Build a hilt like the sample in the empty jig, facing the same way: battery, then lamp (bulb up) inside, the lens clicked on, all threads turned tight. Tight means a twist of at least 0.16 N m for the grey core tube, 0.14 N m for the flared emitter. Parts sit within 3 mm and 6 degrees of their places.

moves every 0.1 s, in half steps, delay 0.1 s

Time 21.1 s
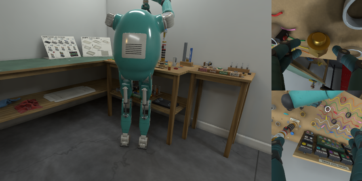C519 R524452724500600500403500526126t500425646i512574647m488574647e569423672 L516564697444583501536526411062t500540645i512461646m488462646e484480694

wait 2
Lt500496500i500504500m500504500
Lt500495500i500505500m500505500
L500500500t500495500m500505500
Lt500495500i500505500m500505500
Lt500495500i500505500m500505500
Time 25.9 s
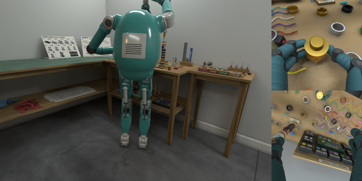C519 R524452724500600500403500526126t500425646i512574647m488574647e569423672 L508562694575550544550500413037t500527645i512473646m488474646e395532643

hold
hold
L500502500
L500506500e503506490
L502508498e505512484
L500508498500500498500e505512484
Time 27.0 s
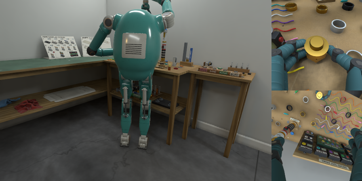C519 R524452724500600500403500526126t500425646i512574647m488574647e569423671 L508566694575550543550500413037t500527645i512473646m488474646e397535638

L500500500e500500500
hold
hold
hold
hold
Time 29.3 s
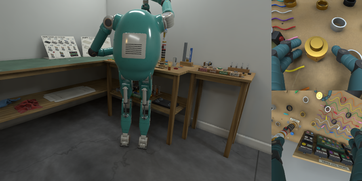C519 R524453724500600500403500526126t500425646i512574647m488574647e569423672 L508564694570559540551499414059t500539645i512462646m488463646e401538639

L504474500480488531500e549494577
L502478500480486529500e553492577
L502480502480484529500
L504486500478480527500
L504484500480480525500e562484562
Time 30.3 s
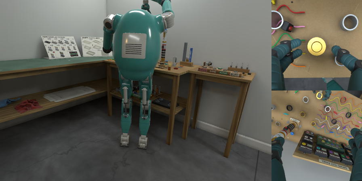C519 R524453724500600500403500526126t500425646i512574647m488574647e569423672 L509555695523594525575500434059t500539645i512462646m488463646e429531674

L504496500481472515500e534470536
L502496502481472513500e530472530
L502498502479470511500e524474528
L502498502479470509500e519474523
L500498504482472507500e513476521
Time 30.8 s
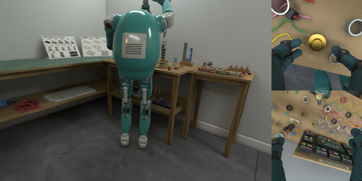C519 R524452724500600500403500526126t500425646i512574647m488574647e569423672 L509554695505599511590500457059t500539645i512462646m488463646e437523683

L500498502488478505500e507480516
L500502500490484503500
hold
L500500500498496500500e500494502
L500500500
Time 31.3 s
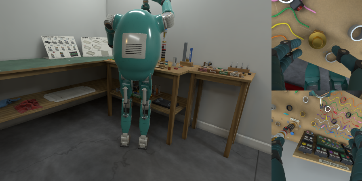C519 R524452724500600500403500526126t500425646i512574647m488574647e569423672 L509554695500600500596500473059t500539645i512462646m488463646e440519686

hold
L500504500
L504520502e496496504
L506538504502502500500e492488507
L504546504e489486509
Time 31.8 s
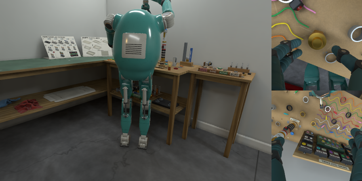C519 R524452724500600500403500526126t500425646i512574647m488574647e569423672 L509556695500600500597500474059t500539645i512462646m488463646e439518687

L502540502e490486507
L500526500e494492504
hold
hold
Lt500496500i500504500m500504500
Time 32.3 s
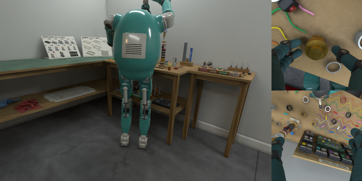C519 R524452724500600500403500526126t500425646i512574647m488574647e569423672 L510564696500600500596500474059t500539645i512462646m488463646e437516688

Lt500488500i500512500m500512500
Lt500488500
Lt500497500i500502500m500502500
Lt500493498i500506499m500506499
Lt500487496i500510498m500511498
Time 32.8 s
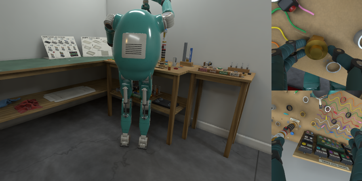C519 R524452724500600500403500526126t500425646i512574647m488574647e569423672 L510564696500600500596500474042t500530646i512471647m488471647e437516688

L500496500t500482495i500514497m500515497
L500478500i500511497e499478514
L500452500t500483495i500511497m500515496e498452530
L502424500500504500500t500485496i500510498m500514497e499420544
L506404498500510500500t500487496i500509498m500513497e503394548
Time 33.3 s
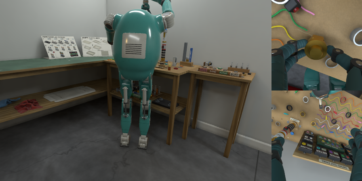C519 R524452724500600500403500526126t500425646i512574647m488574647e569423672 L510557696500600500596500473036t500527645i512475646m488472647e437511691

L508392497500514500500t500485495i500510497m500514496e507380545
L513392491498518500500t500483495i500512497m500515496e514396533
L521398483498522502500e527404524
L531404478500524500500e539410518
L548424467500522500500i500511497e553416511
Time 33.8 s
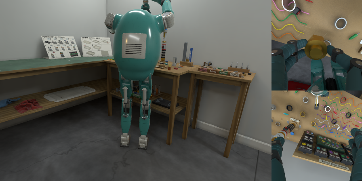C519 R524452724500600500403500526126t500425646i512574647m488574647e569423672 L514530693500600500591500459036t500526645i512475646m488472647e440484701

L563450456498522500500e570442504
L575482449500522500500t500485495
L582510443500524500500
L584524441500524500500
L586524441500524500500
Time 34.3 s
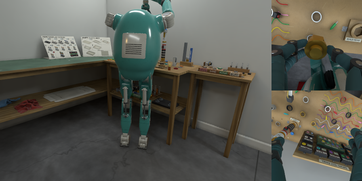C519 R524453724500600500403500526126t500425646i512574647m488574647e569423672 L532523681500600500580500440036t500527645i512475646m488473647e459472702

L586524439500524500500
L586526439500524500500
L584528441500522498500
L584530443500522498500
L575544449500522500500
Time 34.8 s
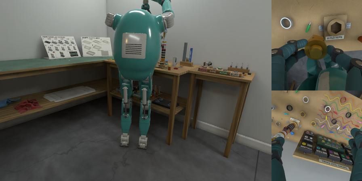C519 R524452724500600500403500526126t500425646i512574647m488574647e569423672 L555530665500600500565500424036t500527645i512475646m488473647e485474694

L567560454500522500500
L548578465500518498500
L531586478500512498500
L517574489500508498500
L506550496
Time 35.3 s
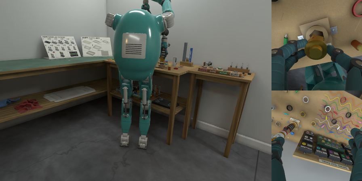C519 R524452724500600500403500526126t500425646i512574647m488574647e569423672 L569549655499600500552500415036t500527645i512475646m488473647e500482682

L502526500
L500508500
hold
hold
E498499
E483493
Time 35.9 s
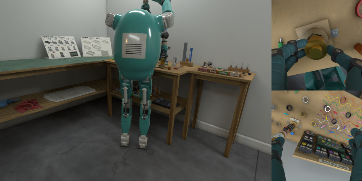C519 R524452724500600500403500526126t500425646i512574647m488574647e569423672 L570554655500600500552500414036t500527645i512475646m488473647e501485681

E455482
E420468
E390456
E371449
E368448
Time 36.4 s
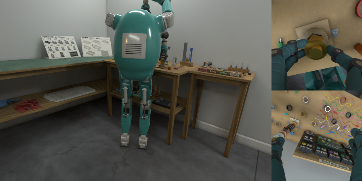C519 R524452724500600500403500526126t500425646i512574647m488574647e569423672 L570554655500600500552500414036t500527645i512475646m488473647e501485681

E379452
E406463
E442477
hold
hold
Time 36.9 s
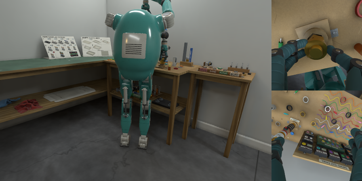C519 R524452724500600500403500526126t500425646i512574647m488574647e569423672 L570554655500600500552500414036t500527645i512475646m488473647e501485681

hold
hold
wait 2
L497508500
L496518502
L497522500
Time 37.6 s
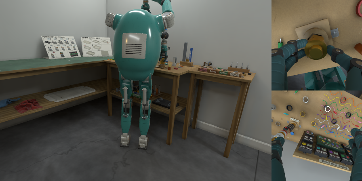C519 R524452724500600500403500526126t500425646i512574647m488574647e569423672 L569555655500600500552500414036t500527645i512475646m488473647e501486681

L500520500
L500518500
L499518499t500489497i500508498m500511497
L500510500t500496499i500503499m500504499
L501504499t500501500i500499500m500499500
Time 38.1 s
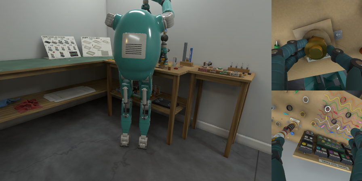C519 R524452724500600500403500526126t500425646i512574647m488574647e569423672 L569560655500600500552500414036t500527645i512474646m488472647e500488680

Lt500502500i500498500m500498500
Lt500503500i500497500m500497500
Lt500504500i500496500m500496500
Lt500505500i500495500m500496500
Lm500498500
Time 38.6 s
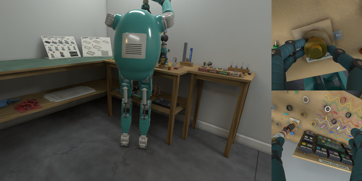C519 R524452724500600500403500526126t500425646i512574647m488574647e569423672 L569561655500600500552500414045t500531645i512470646m488468647e501489680

hold
hold
L499496501
L499476501
L499456501
L498448509500498500500e496480510
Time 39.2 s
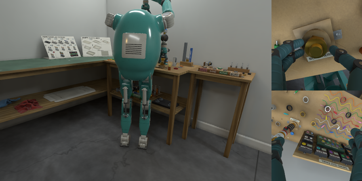C519 R524452724500600500403500526126t500425646i512574647m488574647e569423672 L569558655500600500552500414050t500534645i512467646m488467647e500488680

L495454523500496500500t500502500i500498500m500498500
L488472554500490500500
L480490584500482500500
L475504605500476500500
L473514608500472500500
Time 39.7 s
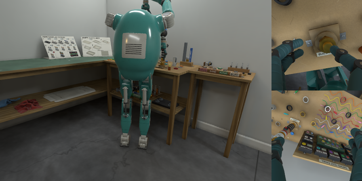C519 R524452724500600500403500526126t500425646i512574647m488574647e569423672 L566549666500600500558500419053t500535645i512466646m488465647e495483686

L474518606500470500500
L474516606500470500500
L474516609500470500500
L474518606500470500500
L475522602500472500500
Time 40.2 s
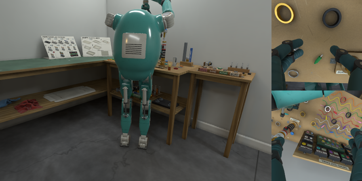C519 R524452724500600500403500526126t500425646i512574647m488574647e569423672 L559553695500600500578500437053t500535645i512466646m488465647e486484692

L476526597501476501500
L484532572503484500500
L491534540
L497522516
L499506504500500500500
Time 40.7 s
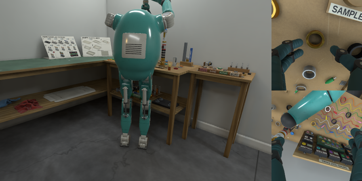C519 R524452724500600500403500526126t500425646i512574647m488574647e569423672 L554561716500600500588500452053t500535645i512466646m488465647e486488691

hold
L500500500
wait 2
L500504500
L501508501
L501512501
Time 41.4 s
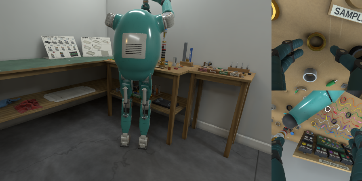C519 R524452724500600500403500526126t500425646i512574647m488574647e569423672 L554562717500600500588500452053t500535645i512466646m488465647e486488690

L500512500
L500512500
L500512500
L501510499
L501510499
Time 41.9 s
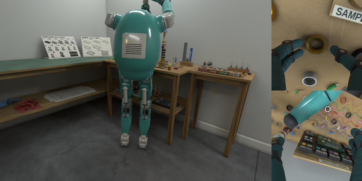C519 R524452724500600500403500526126t500425646i512574647m488574647e569423672 L554565717500600500588500452053t500535645i512466646m488465647e487490689

L500510500
L500512500
L501510501
L500510500
L500510500
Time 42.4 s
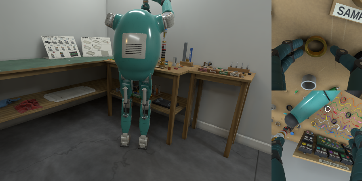C519 R524452724500600500403500526126t500425646i512574647m488574647e569423672 L554568717500600500588500452053t500535645i512466646m488465647e488491688

L500512500
L500512500
L500500500
hold
hold
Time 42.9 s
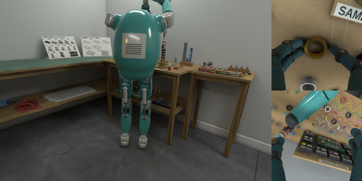C519 R524452724500600500403500526126t500425646i512574647m488574647e569423672 L554569717500600500588500452053t500535645i512465646m488465646e489492688

hold
hold
hold
hold
L499500501t500496500i500504500m500504500
Li500505500m500505500
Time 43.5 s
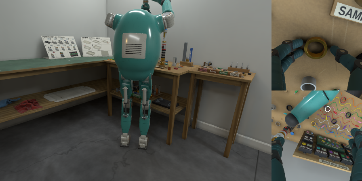C519 R524452724500600500403500526126t500425646i512574647m488574647e569423672 L554569717500600500588500452053t500536645i512466646m488465647e489492688

Lt500495500m500505500
Lt500496500i500505500m500505500
Lt500496500i500505500m500505500
Lt500496500m500505500
Li500501500m500503500
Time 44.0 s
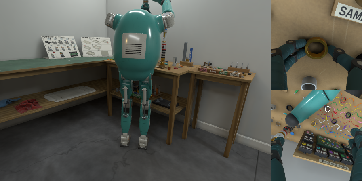C519 R524452724500600500403500526126t500425646i512574647m488574647e569423672 L554569717500600500588500452040t500529645i512473646m488471647e488492688

Lt500494499i500503499m500505499
L501498499t500492498i500505499m500506498
L501482496
L502466491t500491498i500507499m500508498
L507456469500502500500
L514458440500504500500
L519464417500506500500
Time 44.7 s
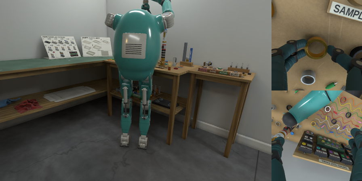C519 R524452724500600500403500526126t500425646i512574647m488574647e569423672 L555563714500600500588500452038t500528645i512474646m488472646e486489690

L521470408500508500500
L522474407500510500500
L524476405500510500500
L524476403499510501500
L524476403499510501500
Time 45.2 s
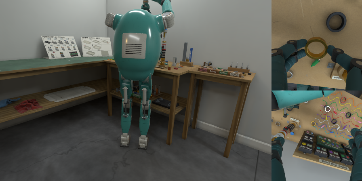C519 R524452724500600500403500526126t500425646i512574647m488574647e569423672 L560555690500600501584500445037t500528645i512474646m488472646e487485691

L522476404499510499500
L522478407499508499500
L522486407500508500500
L521494414499506501500
L514506437499504501500
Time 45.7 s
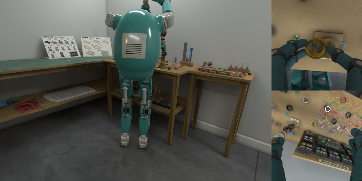C519 R524452724500600500403500526126t500425646i512574647m488574647e569423672 L567549665500600500579500438037t500528645i512474647m488473646e496482685

L508516464
L503514484
hold
hold
L500512503
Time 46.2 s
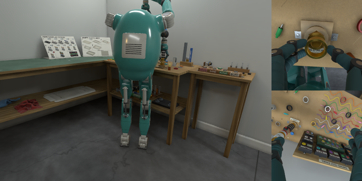C519 R524452724500600500403500526126t500425646i512574647m488574647e569423672 L569551655500600500578500437037t500528645i512474647m488473646e501484681

L500524503e497520497
L500528503
L500524503t500494499i500505499m500505500
L501514501501500499500t500498500i500502500m500502500
Lt500501500i500499500m500499500
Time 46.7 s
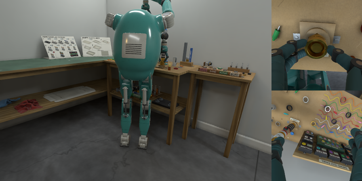C519 R524452724500600500403500526126t500425646i512574647m488574647e569423672 L569556656500600500578500437037t500528645i512474647m488473646e500487681

Lt500502500i500498500m500498500
Lt500503500i500496500m500496500
Lt500504500i500495500m500495500
Lm500497500
Lm500498500
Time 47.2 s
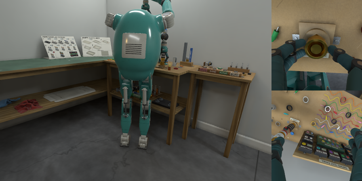C519 R524452724500600500403500526126t500425646i512574647m488574647e569423672 L569557656500600500578500437045t500531646i512470647m488469647e500487681

R503500503t500504500i500496500m500496500 L500496500
R520506510t500512500i500488500m500488500 L500482500t500501500i500499500
R542514522 L496464502
R570520536500504500500t500510499i500490499m500490499 L486458512
R587526544500506500500t500507499i500489499m500489499 L471462523500496500500
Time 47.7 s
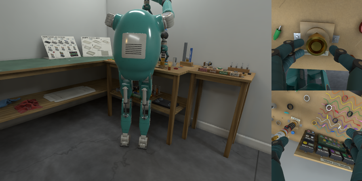C519 R528454726500600501403500526111t500435646i512563647m488563647e571424672 L569553656500600500578500437049t500534646i512467647m488468647e500485682

R596528549501508499500t500506500i500489500m500489500 L450470541499490501500
R594528551503510500500t500506500i500488500m500488500 L429480554499484501500
R594528551503514500500t500506500i500487500m500487500 L418488563500478500500
R594528548503514497500t500508500i500488500m500488500e514516505 L418494561500476500500
R600528539503516497500t500508500i500488500m500488500e519514503 L415496558500474500500
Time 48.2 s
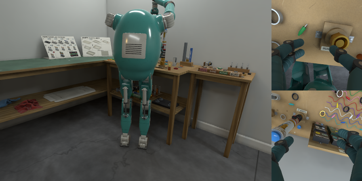C519 R552461739500600502406499534085t500445645i512547646m488547646e580430674 L554546667500600500584500446049t500534646i512467647m488467647e485481693

R601526529504516498500t500509500i500495500m500495500e530516500 L413496554500474500500
R607528519504516498500t500509500i500495500m500495500 L409494550500472500500
R607530510503516497500t500509500 L407496537499472501500
R606530502503516497500t500501500i500498500m500498500 L400498520499474501500
R606528496504514498500t500508499i500491499m500491499 L398496508499474501500
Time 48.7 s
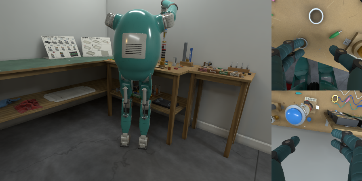C519 R580469746502600504412500548061t500458646i512536647m488536647e588435674 L530545680501600500595499469049t500534646i512467647m488467647e459481701

R604536492504514498500t500503500i500499500m500499500 L397496498500474500500
R597546491503516497500t500510499i500494499m500494499e557518479 L398496496500474500500
R584566490501516499500t500501500i500504500m500504500e556524478 L399496495499478501500
R568580491501516499500e556532478 L405496495499484501500
R555596493503516497500 L425498497499490501500
